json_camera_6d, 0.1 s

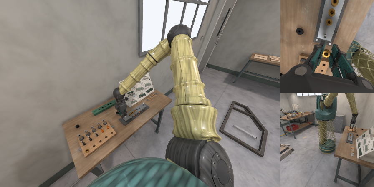R -150 178 809, 0 77 63, 68 47 -57, 22. Base. Camera 1608, 0 -77 -64
{"arm": {"position": [-0.150, 0.178, 0.809], "rotation": [0.736, -0.427, 0.525, 0.677, 0.468, -0.568], "gripper": 0.022}, "base": [0.000, 0.000, 0.000]}

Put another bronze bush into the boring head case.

{"arm": {"position": [-0.115, 0.150, 0.838], "rotation": [0.736, -0.433, 0.520, 0.677, 0.470, -0.567], "gripper": 0.000}, "base": [0.000, 0.000, 0.000]}
